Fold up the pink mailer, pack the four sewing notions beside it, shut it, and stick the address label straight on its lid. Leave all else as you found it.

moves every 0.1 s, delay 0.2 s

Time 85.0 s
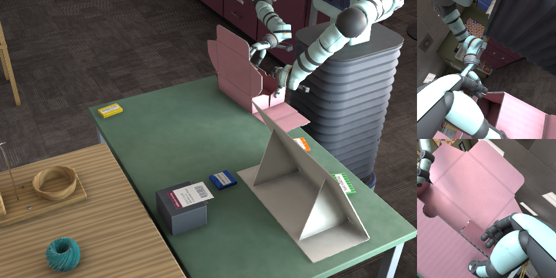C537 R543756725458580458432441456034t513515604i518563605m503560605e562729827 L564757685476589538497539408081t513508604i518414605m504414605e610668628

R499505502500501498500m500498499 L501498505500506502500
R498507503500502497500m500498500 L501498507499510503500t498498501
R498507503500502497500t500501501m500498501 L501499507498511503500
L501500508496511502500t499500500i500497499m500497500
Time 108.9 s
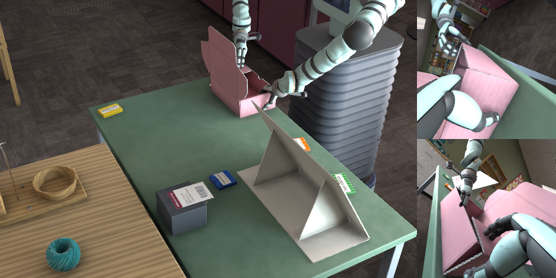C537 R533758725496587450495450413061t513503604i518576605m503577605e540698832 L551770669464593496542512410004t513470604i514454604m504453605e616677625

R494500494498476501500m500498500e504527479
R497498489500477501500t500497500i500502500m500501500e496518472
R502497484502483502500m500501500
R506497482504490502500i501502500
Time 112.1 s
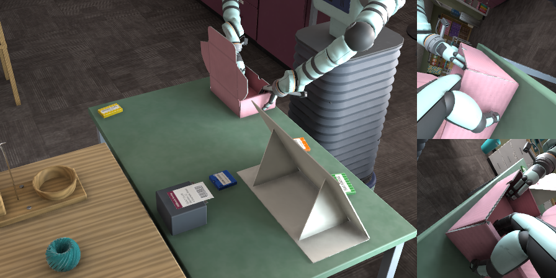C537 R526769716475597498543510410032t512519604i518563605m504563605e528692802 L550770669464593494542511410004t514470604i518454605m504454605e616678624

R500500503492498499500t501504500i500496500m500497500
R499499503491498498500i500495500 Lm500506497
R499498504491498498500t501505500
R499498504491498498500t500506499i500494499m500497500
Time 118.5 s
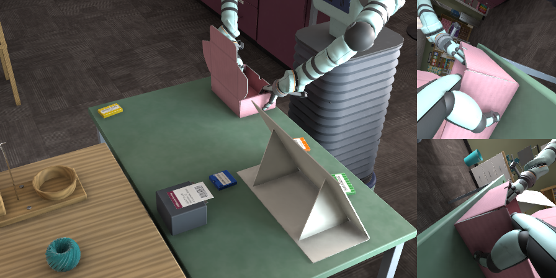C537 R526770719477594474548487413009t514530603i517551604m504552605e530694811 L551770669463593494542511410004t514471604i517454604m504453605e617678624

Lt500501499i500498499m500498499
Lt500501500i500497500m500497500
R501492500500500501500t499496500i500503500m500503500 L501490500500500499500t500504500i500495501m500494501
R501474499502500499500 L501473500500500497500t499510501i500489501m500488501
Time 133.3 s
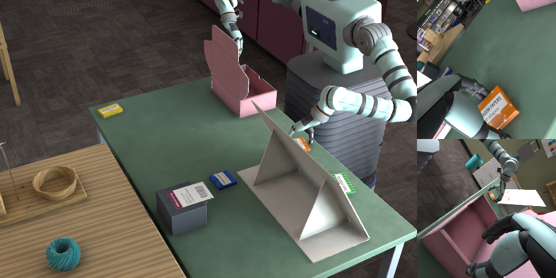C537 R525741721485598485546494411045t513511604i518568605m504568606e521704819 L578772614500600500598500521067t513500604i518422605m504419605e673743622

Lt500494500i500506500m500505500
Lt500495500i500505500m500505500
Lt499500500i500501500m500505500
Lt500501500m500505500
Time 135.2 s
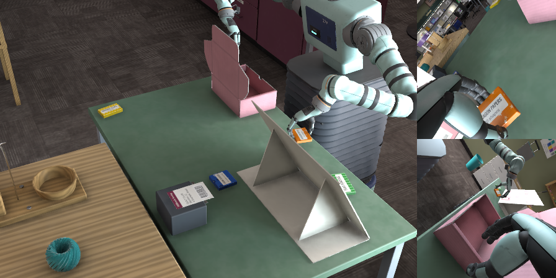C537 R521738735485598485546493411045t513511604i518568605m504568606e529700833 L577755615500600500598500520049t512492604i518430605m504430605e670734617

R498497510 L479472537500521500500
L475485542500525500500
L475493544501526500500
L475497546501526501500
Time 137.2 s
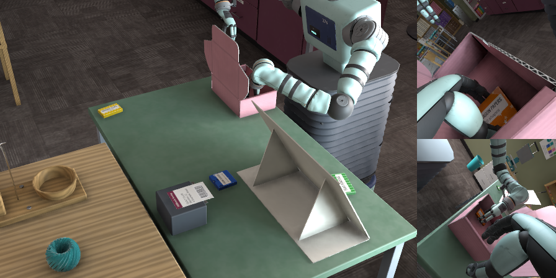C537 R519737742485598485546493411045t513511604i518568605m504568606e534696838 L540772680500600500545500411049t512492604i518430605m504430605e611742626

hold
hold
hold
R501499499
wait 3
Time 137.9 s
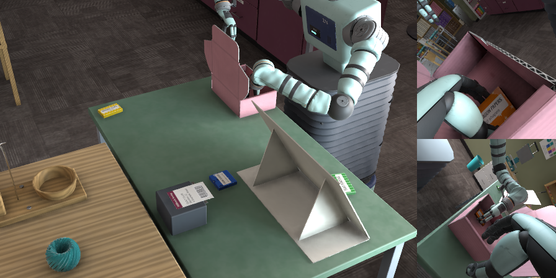C537 R519737742485598485546493411045t513511604i518568605m504568606e534696838 L540772680500600500545500411049t512492604i518431605m504430605e612743626

Lt500488499i500508499m500504499
L501499500t500501500i500501500m500501500
Li500499500m500499500
Lt500501500i500498500m500498500
Lt500501500i500497500m500497500
Lt500502500i500497500m500496500
Lt500505500i500494500m500493500
Lt500503500m500492500
hold
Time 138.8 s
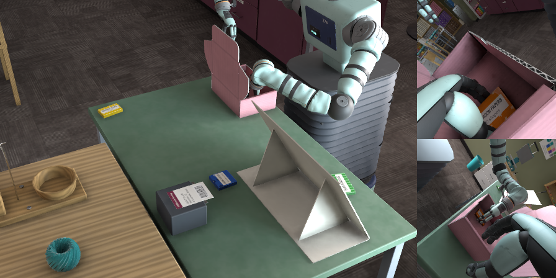C537 R519737742485598485546493411045t513511604i518568605m504568606e534696838 L540772680500600500545500411059t512497604i518426605m504426605e612743626

Lm500496500
hold
Lt501500500m499499500
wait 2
Lm500501501
hold
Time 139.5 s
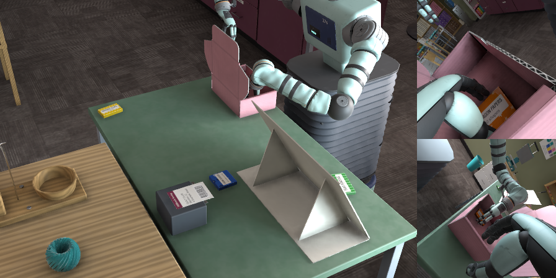C537 R519737742485598485546493411045t513511604i518568605m504568606e534696838 L540772680500600500545500411065t513499604i518423605m503420605e612743626

L501499499
Lm500502500
hold
Lm500503500
hold
L501495499m500503500
L501475499
L502452499
L503442498500499500500
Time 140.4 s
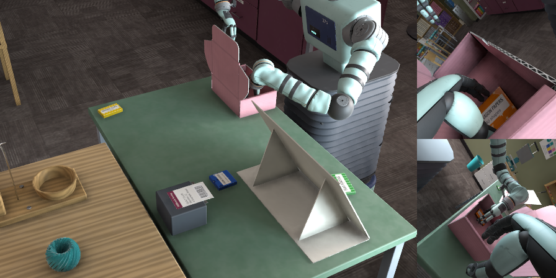C537 R519737742485598485546493411045t513511604i518568605m504568606e534696838 L540767680500600500545500411063t513499604i518423605m503423605e611741625

L506445493500497500500t500502500i500498500m500497500
L514463476501493500500t500508500i500492500m500491500
L522482459501488500500t500511499i500489499m500488500
L527495451500486500500e544500482
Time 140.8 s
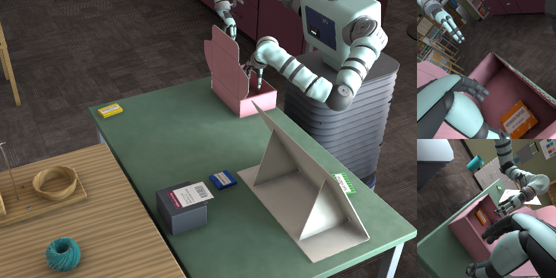C537 R519737742485598485546493411045t513511604i518568605m504568606e534696838 L543746675499600500550500413069t513502605i518419605m503420606e611730620

L529502449500485499500
L529505448500485499500
L528506449500485499500
L528505449499485499500
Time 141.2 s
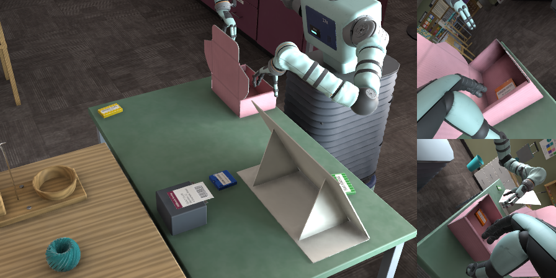C537 R519737742485598485546493411045t513511604i518568605m504568606e534696838 L555746653499600500568501427081t513510603i518411604m503411605e633729612

L528505449499485499500
L528505449500485500500
L528505449499485500500e539496503
L529505449499485499500e534497504
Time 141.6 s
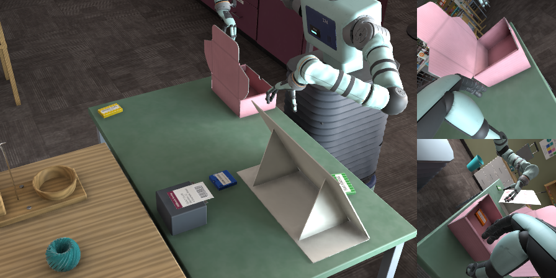C537 R519737742485598485546493411045t513511604i518568605m504568606e534696838 L565748634499600500581501442081t513510603i518411604m503411605e649727611

L529506448499484499500
L528506448499484499500
L528505449499485499500
L529504449499485499500
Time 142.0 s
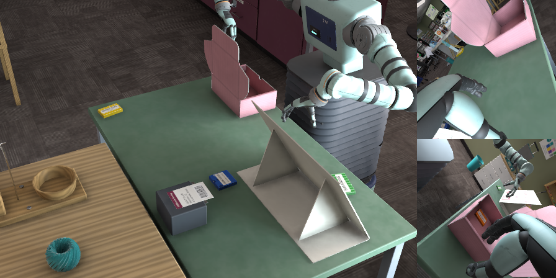C537 R519737742485598485546493411045t513511604i518568605m504568606e534696838 L578750608499600500594501465081t513510603i518411604m503411605e668725613

L529505449499484499500
L529505449499484499500
R500499501 L529505449499485499500
L529506449499485500500
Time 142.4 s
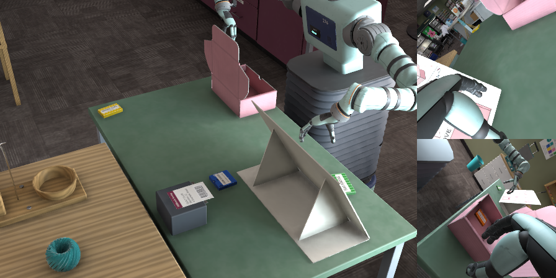C537 R519737742485598485546493411045t513511604i518568605m504568606e534696838 L589752589500600500599500484081t513510603i518411604m503411605e674724615

L529505449499484500500e498500499
L529505449499484499500e494500498
L527505453499485499500
L518503471499491499500
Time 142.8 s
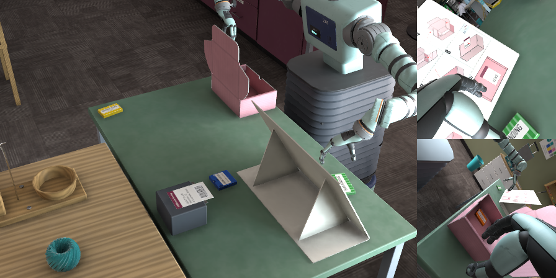C537 R519737742485598485546493411045t513511604i518568605m504568606e534696838 L601754566499600501600501507081t513510603i518411604m503411605e676723615

hold
hold
L501499501
hold
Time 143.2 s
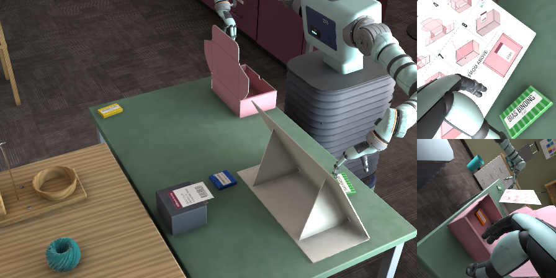C537 R519737742485598485546494411045t513511604i518568605m504568606e534696838 L606756556500600500598500517081t513510603i518411604m503411605e674722614

L501502503
L498517514
L495532523
L497536518
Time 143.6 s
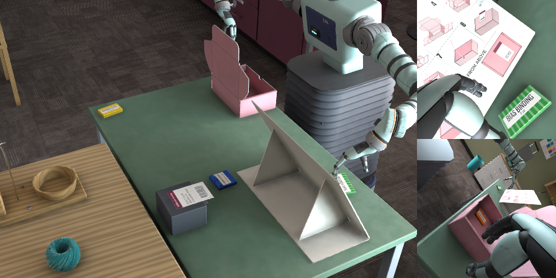C537 R519737742485598485546494411045t513511604i518568605m504568606e534696838 L606757557500600500598500517081t513510603i518411604m503411605e674722615

L499530508
L500517502
hold
hold
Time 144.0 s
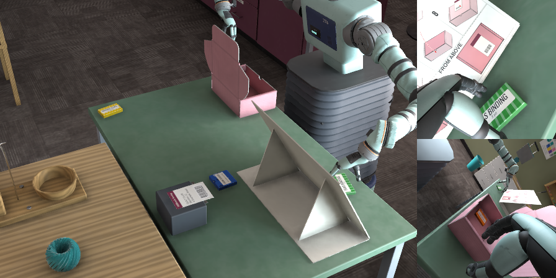C537 R519737742485598485546494411045t513511604i518568605m504568606e534696838 L605772562500600500598500518081t513510603i518411604m503411605e677731618

Lt500493501i500506501m500503500
Lt500491501i500508501m500505500
hold
Lt500495500i500505500m500505500
Lt500495500i500505500m500505500
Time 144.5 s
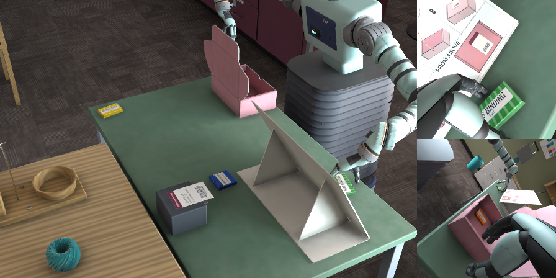C537 R519737742485598485546494411045t513511604i518568605m504568606e534696838 L605772562500600500598500517077t513504604i518417605m503414605e677732618

Lt500495500i500505500m500505500
Lt500494500i500505500m500505500
Lt500494500i500505500m500505500
Lt500495500i500505500m500505500
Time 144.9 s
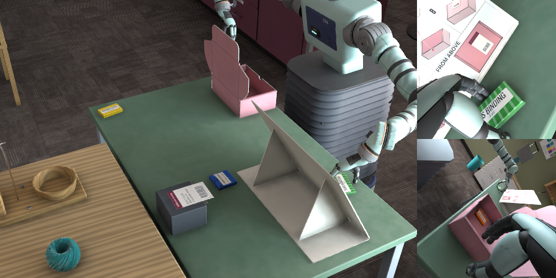C537 R519737742485598485546494411045t513511604i518568605m504568606e534696838 L605772562500600500598500517063t513497604i518424605m503420605e677732618

Lt500495500i500505500m500505500
Lt500496500i500505500m500505500
Lt500496500i500505500m500505500
Lt500496500i500505500m500505500
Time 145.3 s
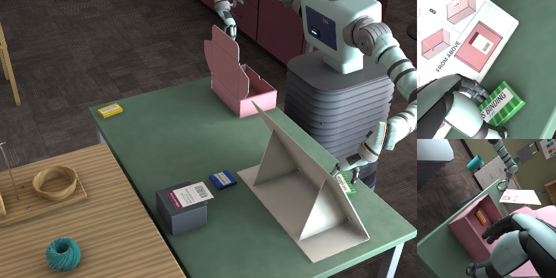C537 R519737742485598485546494411045t513511604i518568605m504568606e534696838 L605772562500600500598500517052t513492604i518430605m503425605e677732618

Lt500501500i500499500m500505500
Li500499500m500505500
Lm500505500
Lt500495500i500503500m500501500
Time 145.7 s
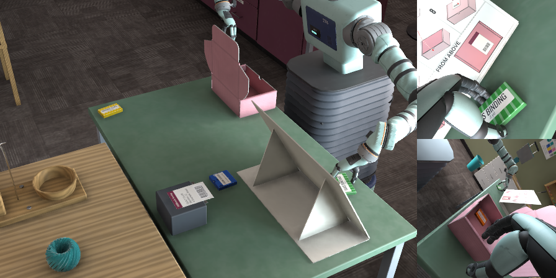C537 R519737742485598485546494411045t513511604i518568605m504568606e534696838 L605772562500600500598500517046t513490605i518432605m504431605e677732618

Lt500485498i499509499m500502499
Lt501477496i499514498m500505499
Lt501477496i499514498m500507499
Li500516497m500509498
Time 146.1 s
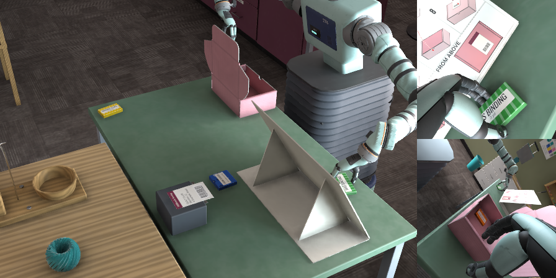C537 R519737742485598485546494411045t513511604i518568605m504568606e534696838 L605772562500600500598500517044t513490604i518433605m503433605e677732618

Lt502478496
hold
hold
hold
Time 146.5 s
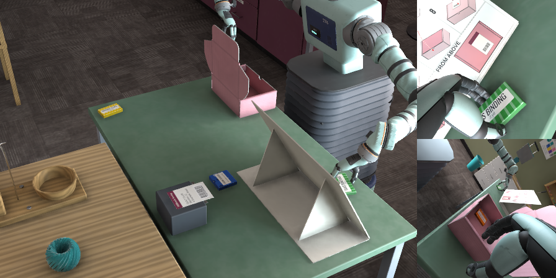C537 R519737742485598485546494411045t513511604i518568605m504568606e534696838 L605772562500600500598500517042t513488604i518434605m503433605e677732618

hold
L501498502
hold
L500498502
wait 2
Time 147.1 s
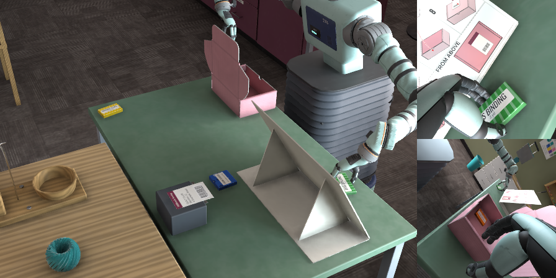C537 R519737742485598485546494411045t513511604i518568605m504568606e534696838 L605772563500600500598500517042t513488604i518434605m503433605e677732618

L501473501
L500449502
L498442507500502500500e500473493
L494445514500504500500
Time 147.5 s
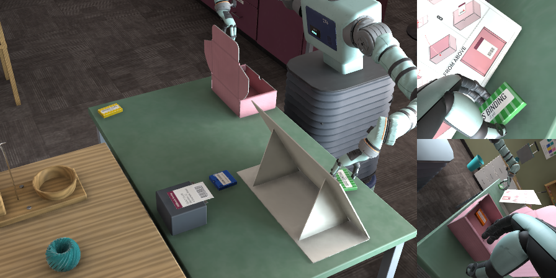C537 R519737742485598485546494411045t513511604i518568605m504568606e534697838 L605765562500600500598500517042t513488604i518434605m503433605e677730618

L486457527500507500500
L479471540500510500500
L476484547500512500500
L474493550501513500500
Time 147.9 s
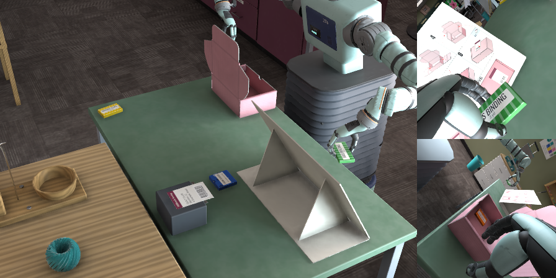C537 R519737742485598485546494411045t513511604i518568605m504568606e534696838 L600745571500600499600500509042t513488604i518434605m503433605e678719616

L473497551501514500500
L473498552501514501500e488506496
L474499552501514501500e484507495
L474499551501514501500
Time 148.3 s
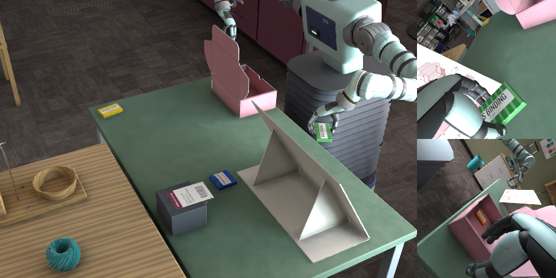C537 R519737742485598485546494411045t513511604i518568605m504568606e534696838 L588742593501600499599499490042t513488604i518434605m503433605e677717615

L473499551501514501500
L473499552501514501500
L473498552501513501500
L473498552501513501500
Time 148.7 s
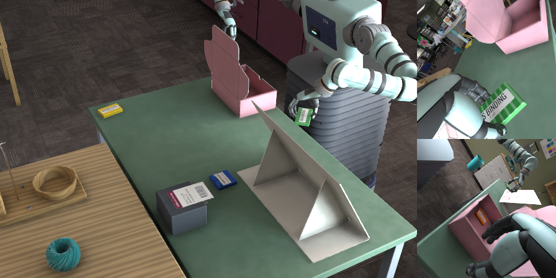C537 R519737742485598485546494411045t513511604i518568605m504568606e534696838 L577742615501600499595499470042t513488604i518434605m503433605e669719612

L473499552501514501500
L473499552501514501500e452515499
L472498552501514501500
L472498552501514501500
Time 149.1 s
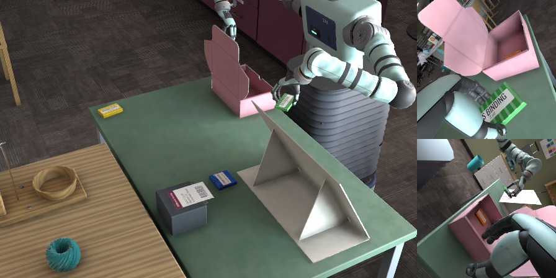C537 R519737742485598485546494411045t513511604i518568605m504568606e534696838 L565742637501600499587499451042t513488604i518434605m503433605e653721610

L473499552501514501500
L473499553501514501500
L473498552501514501500
L473498552501513501500
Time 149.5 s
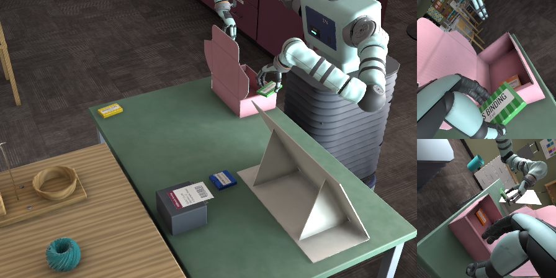C537 R519737742485598485546494411045t513511604i518568605m504568606e534696838 L552742659501600499575499434042t513488604i518434605m503433605e631725611

L473498552500513501500
L473499552500514501500
L473501552501514501500
L475506550501513501500
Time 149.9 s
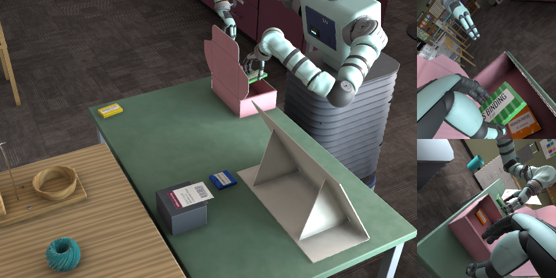C537 R519737742485598485546494411045t513511604i518568605m504568606e534696838 L540742681501600499561499421042t513488604i518434605m503433605e609726620

L482522538500510501500
L489540524500506501500
L495551511501503501500
L499553503
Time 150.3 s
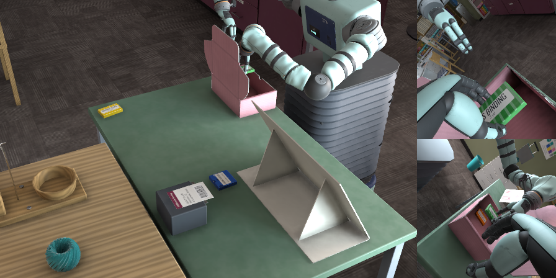C537 R519737743485598485546493411045t513511604i518568605m504568606e534696838 L531749700501600499547499411042t513488604i518434605m503433605e592727633

L501542501
L502527501
L502512501
hold
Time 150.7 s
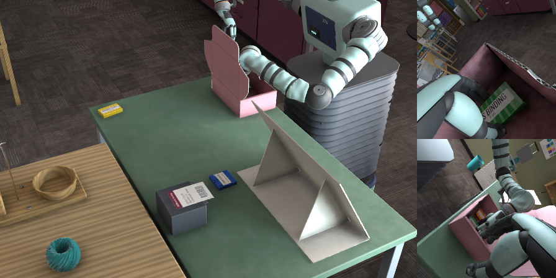C537 R519737742485598485546493411045t513511604i518568605m504568606e534696838 L530771702500600500545500411042t513488604i518434605m503433605e595740637

L501499500
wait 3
L501499499
L501499498
hold
hold
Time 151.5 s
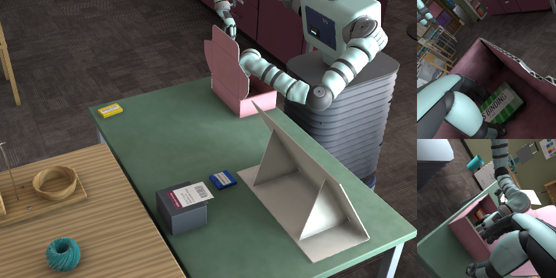C537 R519737742485598485546493411045t513511604i518568605m504568606e534696838 L530772702500600500545500411042t513488604i518434605m503433605e596741637

hold
Lt500488498i499508499m500504499
Lt500501500i500501500m500501500
Li500499500m500499500
Lt500501500i500498500m500498500
Lt500501500i500497500m500497500
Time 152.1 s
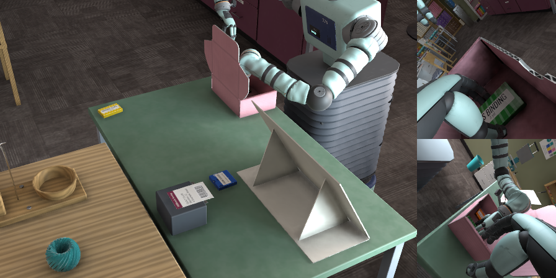C537 R519737742485598485546493411045t513511604i518568605m504568606e534696838 L530772701500600500545500411045t513491604i518434605m503433605e596741637

Lt500502500i500497500m500497500
Lt500505500i500493500m500493500
Lt500504500i500493500m500493500
Lt500502500i500494500m500493500
Li500499500
Li500502500
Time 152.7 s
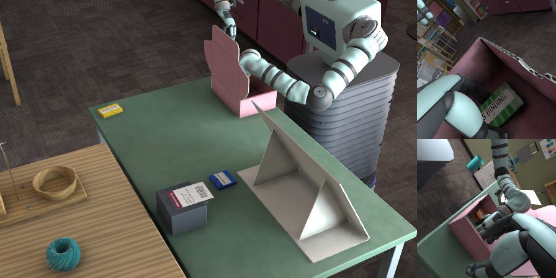C537 R519737742485598485546493411045t513511604i518568605m504568606e534696838 L530772701500600500545500411056t513495604i518426605m503427605e596741637

hold
hold
R499499499500501500500 Lm501500501
R486500498500507498500
R464502498501516495500
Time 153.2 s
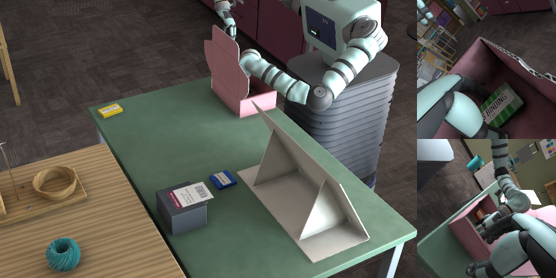C537 R519737742485598485546493411045t513511604i518568605m504568606e534696838 L530772701500600500545500411058t513495604i518426605m503423605e596741637

R443506500502525493500e488505486 Lm500501500
R428511505503532492500e487504484 Lm500502500
R421514511503536492500e486507482
R424517516504537493500e486509481
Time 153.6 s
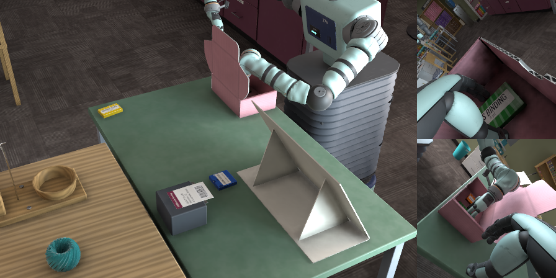C537 R504739742489599489524492403045t513511604i518568605m504568606e531698835 L530772701500600500545500411058t513495604i518426605m504423605e596741637

R435516519504533494500e488505482 Lm500502500
R453511517503525497500 Lm500503500
R473505511502515500500 Lm499503500
R490501505501507501500
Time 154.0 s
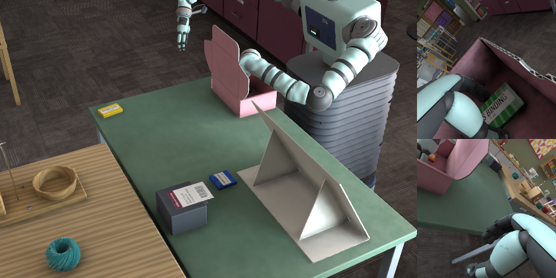C537 R469748750501600498468499405045t513511604i518568605m504568606e524701826 L529772701500600500545500411058t513495604i518426605m504424605e596741637

hold
hold
hold
hold
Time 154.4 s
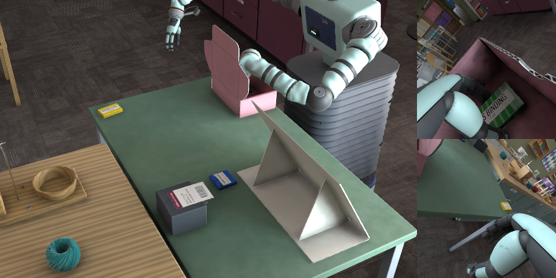C537 R464749752500600499459500409045t513511604i518568605m504568606e524701825 L530772701500600500545500411057t513495604i518426605m503425605e596741637

L501474499
L502450499499501501500
L503441498
L507444495500503500500t500503500i500497500m500497500
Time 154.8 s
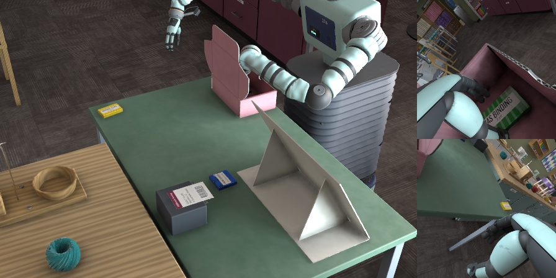C537 R464749752500600500459500409045t513511604i518568605m504568606e524701825 L529764701500600500545500411056t513495604i518426605m503426605e595739636

L520456485500511499500t500508500i500492500m500491500
L533471474500519499500t500513499i500489500m500486500
L540484467501524500500t500512499m501488500
L543493465501526500500i500495500
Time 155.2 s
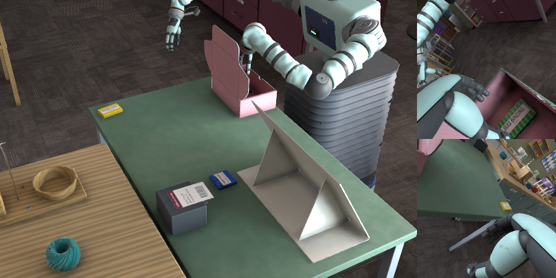C537 R464749752500600500459500409045t513511604i518568605m504568606e524701825 L535744697499600499534499406067t513500605i518421605m503421605e593726632

L544497465500526499500i500496499m500497500
L544497466499526498500
L544497466500526498500e529488482
L543497465500526499500e530487484
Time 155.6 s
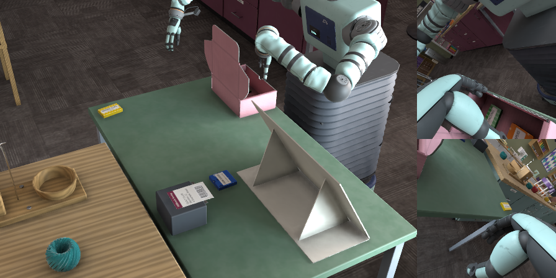C537 R464749752500600500459500409045t513511604i518568605m504568606e524701825 L553741682498600500497500400081t513510603i518413605m503411605e605721620

L543497465500526499500
L544498465500526499500
L544498465499526499500
L544497465499526498500
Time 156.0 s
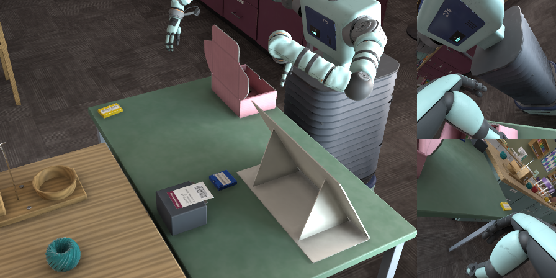C537 R464749752500600500459500409045t513511604i518568605m504568606e524701825 L574739664498600501454500411081t513510603i518412604m503411606e624712611

L544496466500526498500
L543497466500526499500
L543497465499526499500
L544497466499526499500
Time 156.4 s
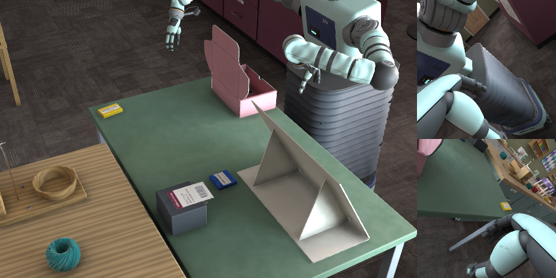C537 R464749752500600500459500409045t513511604i518568605m504568606e524701825 L593738649498600501424499435081t513510603i518412604m503411606e640699608

L544497466499526499500
L544497466499526499500
L544497466500526499500
L544497466499526499500
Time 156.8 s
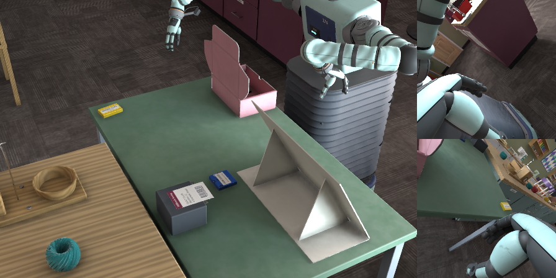C537 R464749752500600500459500409045t513511604i518568605m504568606e524701825 L612737634499600501405499469081t513510603i518412604m503411606e659687612

L544497466499526499500
L544497466499527499500
L544497466499527499500
L544497465499526499500
